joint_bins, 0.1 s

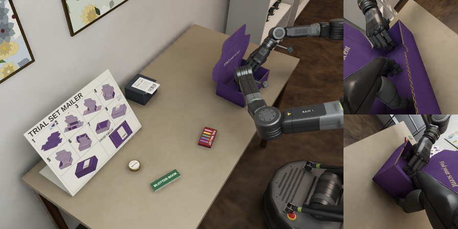R joints 66 43 -70 82 105 -50 -70, 549 -133 22, 25 16 -96, 2 99 17, 4, tips 15 41 123, 20 60 124, 4 60 124, -13 61 121, -27 64 109. L joints 72 29 -78 83 84 -50 -36, 545 31 17, 16 1 -99, -17 98 -2, 72, tips 14 -2 124, 21 -88 125, 4 -89 125, -13 -90 122, -27 -89 109. Torso joints 243. Base. Camera 170 1196 1089, 38 -57 -73, -83 -55 0

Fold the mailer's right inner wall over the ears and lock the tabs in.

136 125 119 131 112 124 147 0 128 128 128 128 128 128 128 128 128 128 128 128 128 128 128 128 128 128 128 128 128 128 182 128 128 128 128 128 128 128 128 128 128 128 128 128 128 128 128 128 128 128
